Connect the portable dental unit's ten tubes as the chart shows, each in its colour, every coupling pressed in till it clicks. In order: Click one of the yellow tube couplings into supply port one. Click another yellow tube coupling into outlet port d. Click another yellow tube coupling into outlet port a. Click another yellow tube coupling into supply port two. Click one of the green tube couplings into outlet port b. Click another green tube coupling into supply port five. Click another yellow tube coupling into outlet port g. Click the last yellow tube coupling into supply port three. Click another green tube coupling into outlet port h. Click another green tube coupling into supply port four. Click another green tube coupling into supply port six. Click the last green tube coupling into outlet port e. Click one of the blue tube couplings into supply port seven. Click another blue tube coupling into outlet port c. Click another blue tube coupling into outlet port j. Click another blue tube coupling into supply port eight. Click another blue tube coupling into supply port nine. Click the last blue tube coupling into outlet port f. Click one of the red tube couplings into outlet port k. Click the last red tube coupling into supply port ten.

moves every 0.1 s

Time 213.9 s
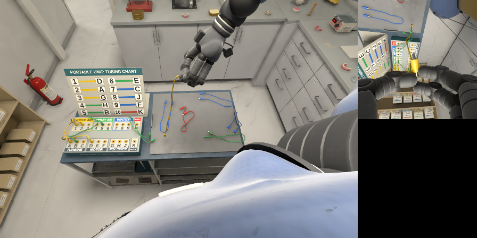C559 R501604357446582483510485402000t500488659i515510660m485504660e654539352 E475558

R505499503487522497500
R505499502487521497500
R505499502488519497500
R505499503491516498500
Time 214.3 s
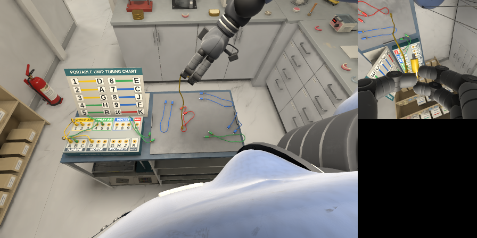C559 R504604359444582484477466409000t500488659i515510660m485504660e657541349 E475558

R506502502495511499500
R506507502498506500500
R505518502501503502500
R501529502503502504500
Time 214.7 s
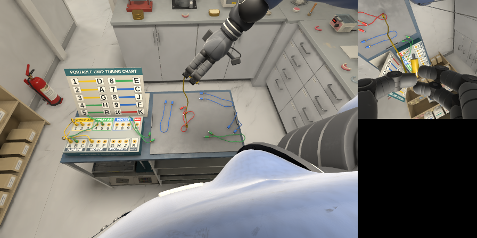C559 R506609361442581487467462413000t500488659i515510660m485504660e661544345 E475558

R487539500503501505500
R470545498503501505500e490506515
R453543498502501504500e471503535
R442538498501500503500
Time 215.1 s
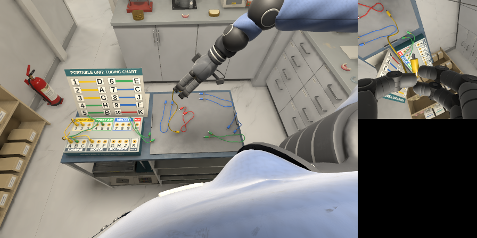C559 R494628362437577490468462413000t500488659i515510660m485504660e653547354 E475558

R438534497501500503500
R439531496501501503500
R440530495502501504500e448517542
R439531495503501504500e443521539
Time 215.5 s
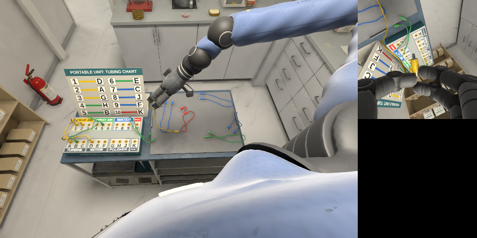C559 R468643360434575490470462413000t500488659i515510660m485504660e630553376 E475558

R436532496504502504500e441528536
R433534495505502505500e440535531
R430537495506503506500e438540526
R428540493506503507500e435547519
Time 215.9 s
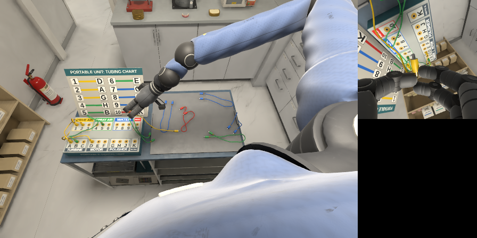C559 R438658359430571496470465411000t500488659i515510660m485504660e600566391 E475558

R427542486507503507500e435556512
R429542479508503508500e437561504
R443543474508504509500e451564494
R460544472508504509500e468565485
